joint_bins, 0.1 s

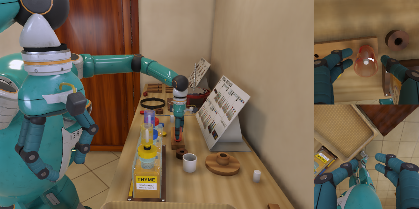R joints 73 121 -38 116 122 -100 155, 303 -430 337, 1 -1 -100, -64 -77 0, 32, tips 0 -25 145, 12 24 146, -12 24 146. L joints 90 57 -78 89 -90 80 -48, 528 197 76, 0 -1 -100, -16 -99 1, 54, tips 0 36 145, 12 -35 146, -12 -35 146. Torso joints 460. Base. Camera 461 -728 544, -3 94 -34, 100 3 0

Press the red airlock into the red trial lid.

128 128 128 128 128 128 128 64 128 128 128 128 128 128 128 128 128 128 128 128 128 128 127 128 109 128 128 128 128 128 128 128 128 128 128 128 128 128
